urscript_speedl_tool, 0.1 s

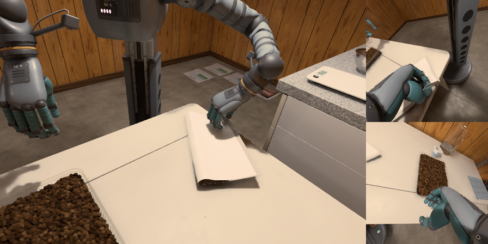R -262 304 391, 3 98 22, 26 20 -94, 36, tips 15 22 124, 21 73 125, 4 72 125, -12 73 122, -28 75 109. L 151 415 583, 11 98 17, 99 -12 4, 3, tips 16 -41 122, 20 -56 124, 4 -62 123, -13 -62 120, -28 -61 109. Camera 1192, 3 60 80, 100 -6 0

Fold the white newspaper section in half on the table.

speedl(in_tool([-0.003, -0.002, 0.000, 0.00, 0.00, 0.00]), a=5) # right
rq_move(161) # right
set_thumb([0.000, 0.000, 0.000]) # right
set_index([0.000, 0.000, 0.000]) # right
set_middle([0.000, 0.000, 0.000]) # right
set_ring([0.000, 0.000, 0.000]) # right
set_little([0.000, 0.000, 0.000]) # right
speedl(in_tool([-0.003, -0.007, -0.010, -0.40, 0.01, -0.07]), a=5) # left
rq_move(255) # left
set_thumb([-0.005, 0.023, 0.010]) # left
set_index([0.000, 0.000, 0.000]) # left
set_middle([0.000, 0.000, 0.000]) # left
set_ring([0.000, 0.000, 0.000]) # left
set_little([0.000, 0.000, 0.000]) # left
